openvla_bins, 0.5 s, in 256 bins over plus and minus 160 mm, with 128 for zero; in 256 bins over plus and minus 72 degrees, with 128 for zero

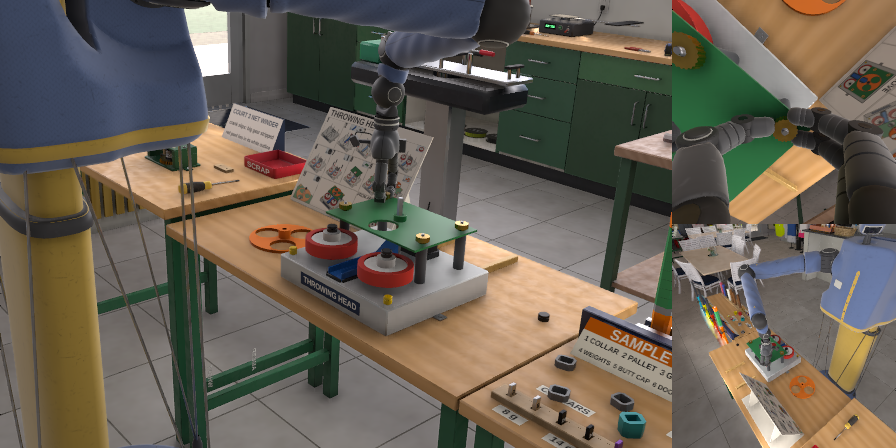R 114 -63 1913, -3 93 36, 20 -35 92, 15, tips 0 -21 158, 15 13 159, -15 20 160. Base. Camera 1548, 3 -93 -36

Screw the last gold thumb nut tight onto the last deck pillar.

127 128 128 126 188 152 1 128 129 128 128 127 128 128 128 128 128 128 128
